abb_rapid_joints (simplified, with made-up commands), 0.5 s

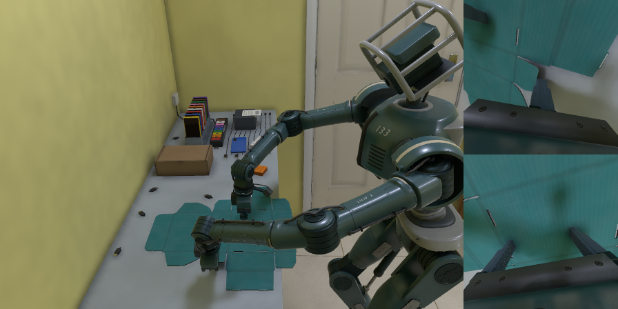R joints 76 15 -92 71 78 -80 58, 519 -48 15, 1 0 -100, 1 100 0, 109. L joints 78 26 -94 48 109 -69 17, 609 178 30, 1 -37 -93, 0 93 -37, 0. Torso joints 376. Base. Camera 445 1042 874, 8 -88 -48, -100 -6 -7
T_ROB_R: MoveAbsJ [75.6,14.6,-91.7,71.2,78.1,-80.3,58.2], v10, fine, tool0;
T_ROB_R: g_MoveTo 109.4;
T_ROB_L: MoveAbsJ [78.5,26.0,-93.6,48.0,109.0,-68.9,16.6], v10, fine, tool0;
T_ROB_L: g_MoveTo 0.0;
Set_torso [376.0];
Set_base [0.0,0.0,0.0];

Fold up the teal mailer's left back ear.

T_ROB_R: MoveAbsJ [75.1,14.2,-93.4,70.0,78.4,-78.4,57.8], v20, fine, tool0;
T_ROB_R: g_MoveTo 110.0;
T_ROB_L: MoveAbsJ [75.6,26.0,-89.0,46.1,118.8,-67.4,10.4], v80, fine, tool0;
Set_torso [374.4];
Set_base [0.1,0.1,0.0];
